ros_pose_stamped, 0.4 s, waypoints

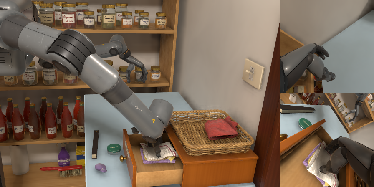R 575 -212 48, 21 1 -98, -7 100 0, 57, tips 16 10 124, 27 84 125, 6 83 125, -16 83 121. L 587 343 126, 0 -1 -100, -99 -12 1, 62, tips 17 -7 123, 27 -86 124, 6 -86 125, -16 -86 121. Base. Camera 341 -1144 630, 17 92 -36, 99 -16 4
right_pose: {position: {x: 0.5747, y: -0.2119, z: 0.0476}, orientation: {x: -0.033, y: 0.994, z: 0.003, w: 0.107}}
right_gripper: {position: 0.0574}
right_thumb: {thumb_x: 0.0165, thumb_y: 0.0095, thumb_z: 0.1236}
right_index: {index_x: 0.0269, index_y: 0.0837, index_z: 0.1247}
right_middle: {middle_x: 0.0056, middle_y: 0.0831, middle_z: 0.1247}
right_ring: {ring_x: -0.0158, ring_y: 0.0832, ring_z: 0.1213}
left_pose: {position: {x: 0.5866, y: 0.3433, z: 0.1259}, orientation: {x: 0.748, y: -0.664, z: 0.002, w: 0.005}}
left_gripper: {position: 0.0624}
left_thumb: {thumb_x: 0.0171, thumb_y: -0.0073, thumb_z: 0.1234}
left_index: {index_x: 0.0272, index_y: -0.0861, index_z: 0.1244}
left_middle: {middle_x: 0.0056, middle_y: -0.0863, middle_z: 0.1246}
left_ring: {ring_x: -0.0161, ring_y: -0.0863, ring_z: 0.1210}
base: {forward: 0.0000, left: 0.0000, turn_left: 0.000}

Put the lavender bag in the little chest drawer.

right_pose: {position: {x: 0.5395, y: -0.2142, z: 0.1476}, orientation: {x: 0.016, y: 0.997, z: 0.069, w: 0.024}}
right_gripper: {position: 0.0567}
right_thumb: {thumb_x: 0.0173, thumb_y: 0.0095, thumb_z: 0.1236}
right_index: {index_x: 0.0269, index_y: 0.0840, index_z: 0.1247}
right_middle: {middle_x: 0.0056, middle_y: 0.0841, middle_z: 0.1247}
right_ring: {ring_x: -0.0158, ring_y: 0.0842, ring_z: 0.1213}
left_pose: {position: {x: 0.5864, y: 0.3435, z: 0.1263}, orientation: {x: 0.748, y: -0.664, z: 0.002, w: 0.005}}
left_gripper: {position: 0.0622}
left_thumb: {thumb_x: 0.0173, thumb_y: -0.0073, thumb_z: 0.1234}
left_index: {index_x: 0.0268, index_y: -0.0864, index_z: 0.1244}
left_middle: {middle_x: 0.0056, middle_y: -0.0867, middle_z: 0.1246}
left_ring: {ring_x: -0.0158, ring_y: -0.0867, ring_z: 0.1210}
